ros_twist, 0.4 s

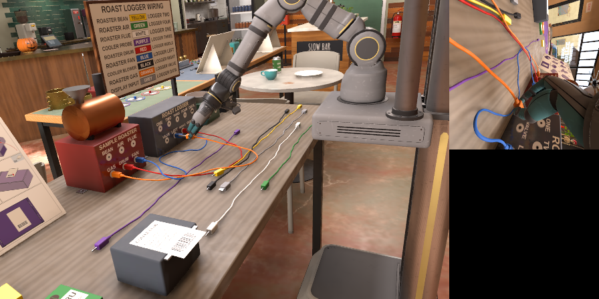R 557 229 65, 58 -1 -81, 2 100 1, 3, tips 13 27 104, 14 48 105, 5 37 53. Base. Camera -43 1157 448, 43 -82 -37, -90 -43 -8

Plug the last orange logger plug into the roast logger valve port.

twist: {linear: {x: 0.044, y: 0.001, z: -0.033}, angular: {x: -0.01, y: 0.01, z: 0.00}}
gripper: {position: 0.000}
thumb: {thumb_x: 0.000, thumb_y: 0.000, thumb_z: 0.000}
index: {index_x: 0.000, index_y: 0.000, index_z: 0.000}
middle: {middle_x: 0.000, middle_y: 0.000, middle_z: 0.000}
cmd_vel: {linear: {x: 0.000, y: 0.000}, angular: {z: 0.000}}
